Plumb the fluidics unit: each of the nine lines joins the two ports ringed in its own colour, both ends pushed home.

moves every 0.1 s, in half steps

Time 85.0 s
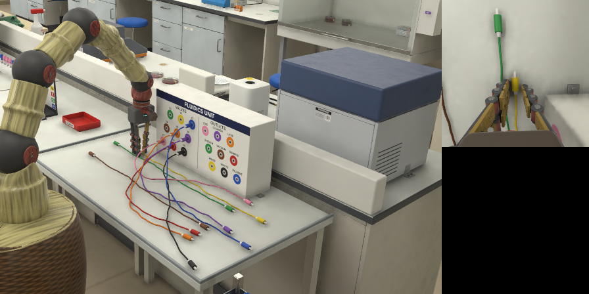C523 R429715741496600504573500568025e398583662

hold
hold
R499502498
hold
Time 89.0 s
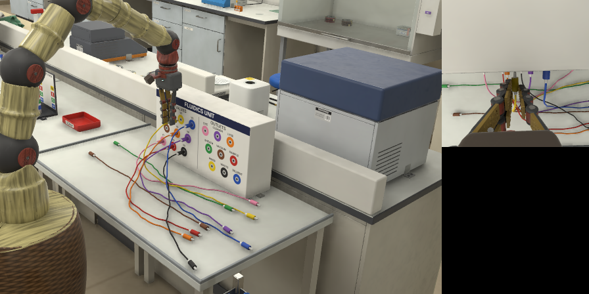C523 R460672713503600504569500427012e399562633

R499496498
R503496501
R506496504498500501500
R510498505
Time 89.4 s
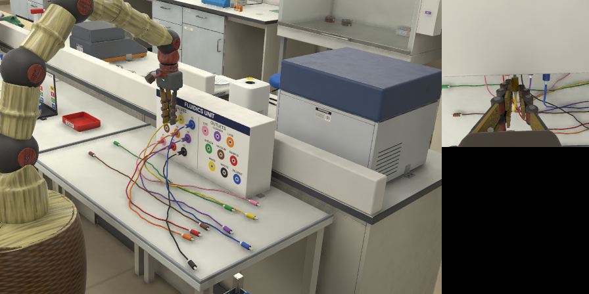C523 R461672714503600503569500427012e400562634

R510498505
R508498504501500502500
R508494504
R507496502
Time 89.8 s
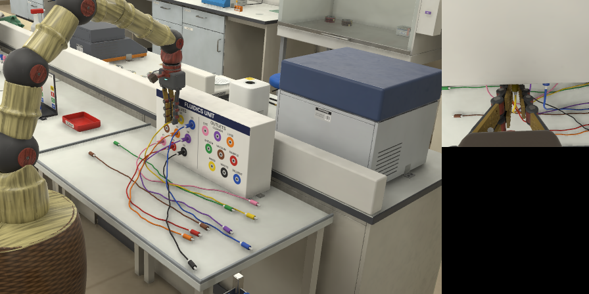C523 R462672715502600503569501428012e402563636

R508496504
R508496506501500497500
R510496505
R510496505
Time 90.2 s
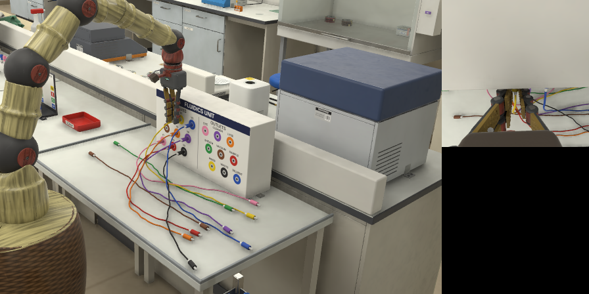C523 R463672716502600502569500428012e402564637

R511496507503502497500
R513496508503502497500
R514494510
R511496507
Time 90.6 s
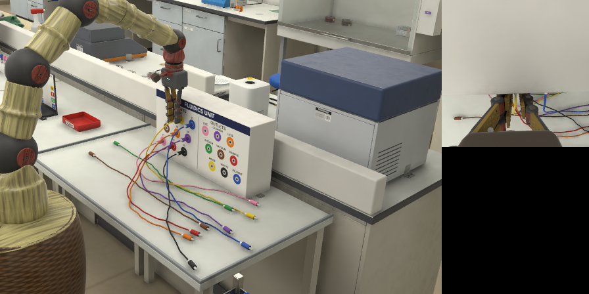C523 R464672717502600502569500427012e403565638

R504496501502500499500
R501498497
R499498496
hold
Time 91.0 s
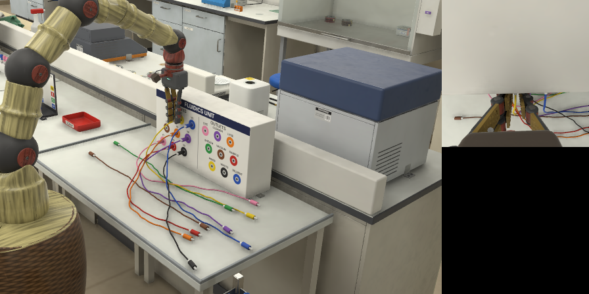C523 R464672717502600503569501428012e403565638

hold
hold
R499498496500500500513
hold
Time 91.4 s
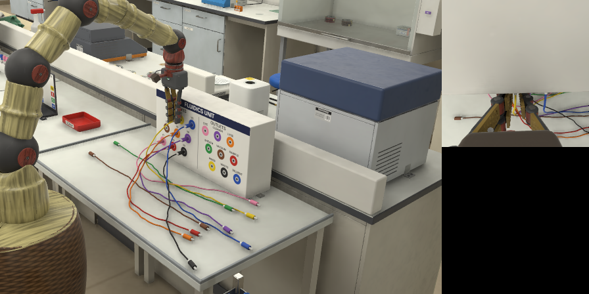C523 R464672717502600503569501428012e403565637

hold
hold
hold
hold
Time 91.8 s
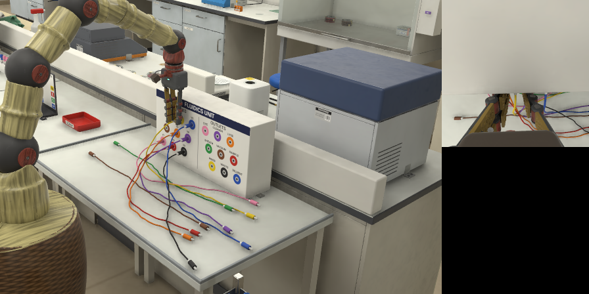C523 R464673717502600503569501428025e403565637

R499492496
R496480495
R486464496
R457450497500494500500
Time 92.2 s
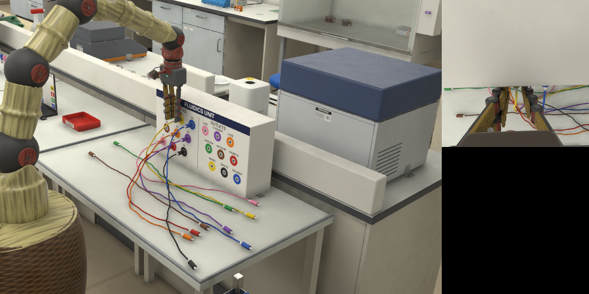C523 R462668717502600503569501428025e402563636

R429454501500482500500
R404486509500462500500
R393524515500446500500
R394548518500436500500
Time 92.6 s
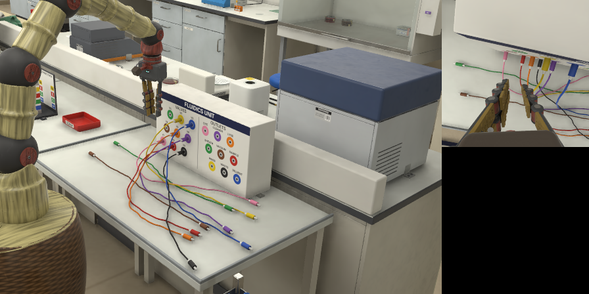C523 R442668719502600504587500451025e393559633

R400552517500434500500
R400550517500432500500
R400550517501434502500
R400548517501434502500
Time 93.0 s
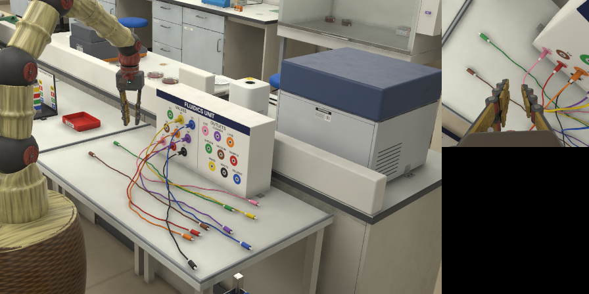C523 R422679723501600504600499496025e386560635

R399552515501434502500
R400552517501434502500
R400554517501434502533
R403558518503434501500
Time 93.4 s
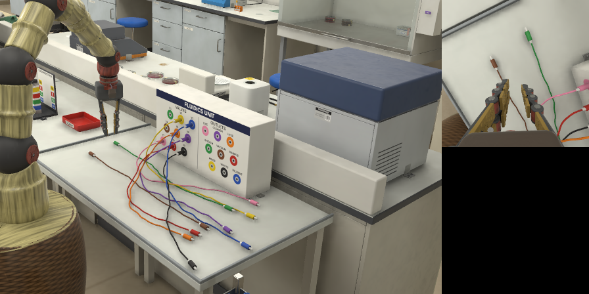C523 R401691727499600504591500542025e381562640

R408564516503438501500
R423576511501456502500
R444576508501474502500
R469562502501488502500
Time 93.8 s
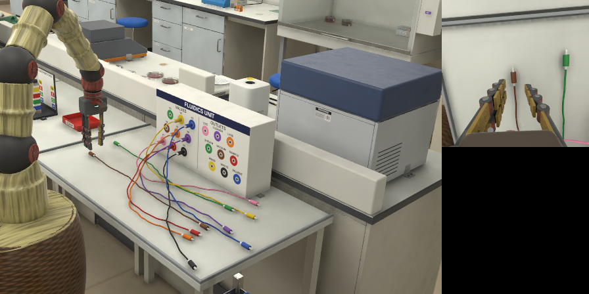C523 R387706729497600503575500566043e377568648

R489536499
hold
R501500497
R501496497
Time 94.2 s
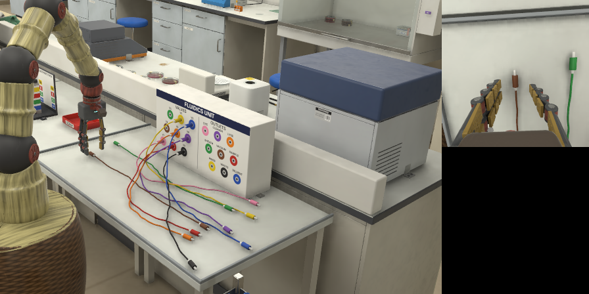C523 R387709729497600503575500566058e376570650

hold
hold
R499498498500500500467
hold
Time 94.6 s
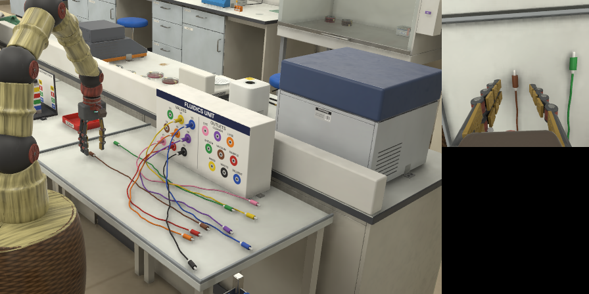C523 R387710729497600503575500566058e377570650

R499500498
R499500498502500499500
R501500497
R501500496
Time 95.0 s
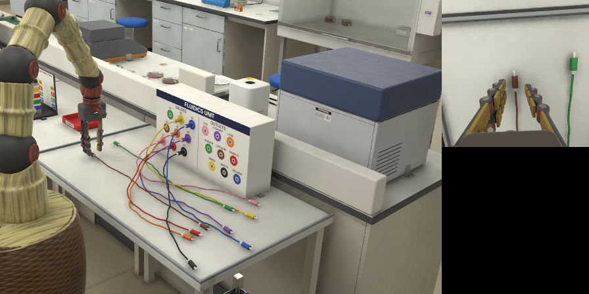C523 R387710729497600504575500566034e377570651

hold
R499502498501498502500
R499508498
R499516498
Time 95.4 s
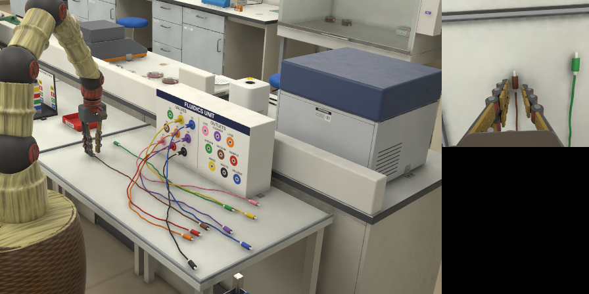C523 R387712729496600504574500567025e377571651

R499516498
R499514498
R501508497
R501504496
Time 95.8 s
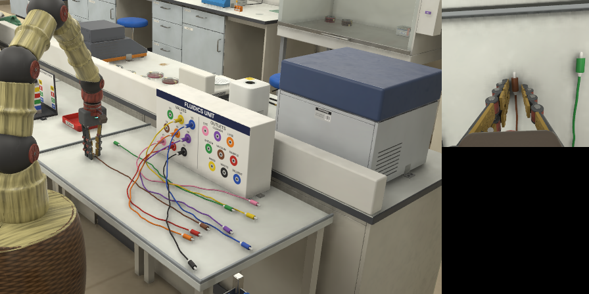C523 R387715729496600504574500567025e377572653

R501502496502500499475
hold
R499504498
hold
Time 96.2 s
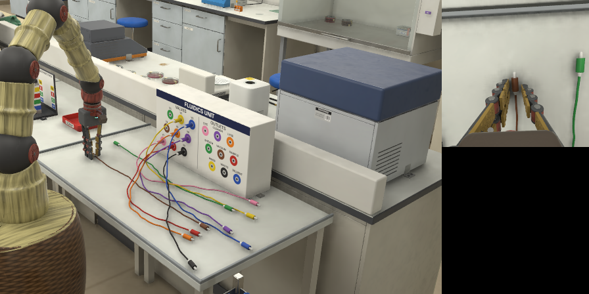C523 R386715729496600504574500567024e377572653

R501504497500500500500
hold
hold
hold
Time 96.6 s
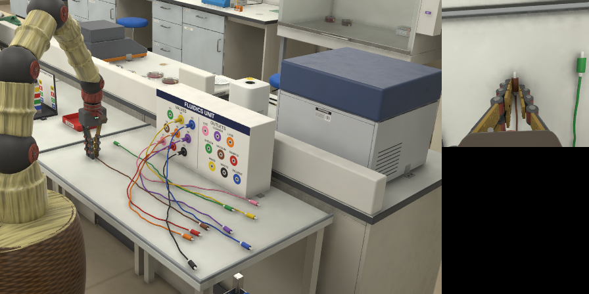C523 R387715729496600503574501567012e377573654

hold
hold
hold
hold
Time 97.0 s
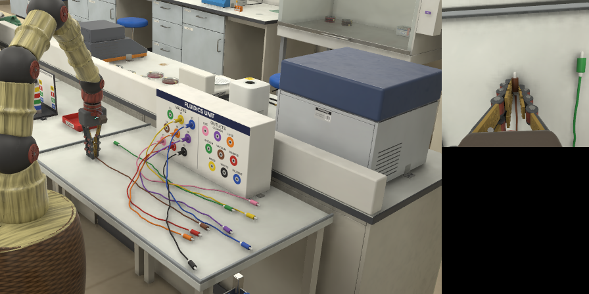C523 R387715729496600504574500567012e377573653

hold
hold
hold
hold
